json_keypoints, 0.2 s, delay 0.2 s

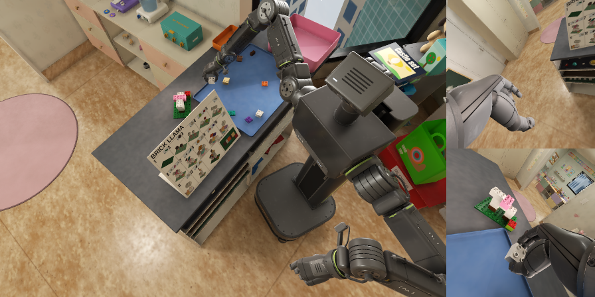R 242 -650 108, 0 1 -100, 84 -54 0, 26, tips 13 18 104, 20 57 105, 5 57 105, -9 35 47, -18 35 43. L 381 299 361, 0 0 -100, -97 26 0, 30, tips 13 -10 104, 12 -69 105, 5 -37 63, -8 -34 55, -17 -32 50. Base. Camera 555 240 1157, -16 -42 -89, -89 45 -6
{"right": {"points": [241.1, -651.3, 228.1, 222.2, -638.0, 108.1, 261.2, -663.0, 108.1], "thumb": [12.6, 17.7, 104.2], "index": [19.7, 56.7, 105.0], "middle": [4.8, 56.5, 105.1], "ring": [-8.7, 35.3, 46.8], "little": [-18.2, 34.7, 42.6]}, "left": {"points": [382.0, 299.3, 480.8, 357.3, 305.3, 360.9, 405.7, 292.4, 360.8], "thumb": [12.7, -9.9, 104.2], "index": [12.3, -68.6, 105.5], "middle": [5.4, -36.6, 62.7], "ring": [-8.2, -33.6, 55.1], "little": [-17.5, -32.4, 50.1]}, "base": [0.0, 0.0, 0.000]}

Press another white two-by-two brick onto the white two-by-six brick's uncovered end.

{"right": {"points": [338.7, -670.6, 238.4, 325.6, -664.5, 118.2, 354.2, -677.0, 118.5], "thumb": [14.5, 39.2, 98.2], "index": [18.1, 46.7, 102.2], "middle": [4.4, 46.7, 101.4], "ring": [-8.4, 35.1, 47.0], "little": [-17.9, 34.7, 42.4]}, "left": {"points": [380.5, 299.2, 481.3, 355.8, 305.2, 361.4, 404.3, 292.3, 361.3], "thumb": [12.1, -9.9, 104.9], "index": [12.4, -68.7, 105.5], "middle": [5.4, -36.6, 62.8], "ring": [-8.2, -33.7, 54.5], "little": [-17.2, -32.5, 50.2]}, "base": [-0.1, -0.1, 0.000]}
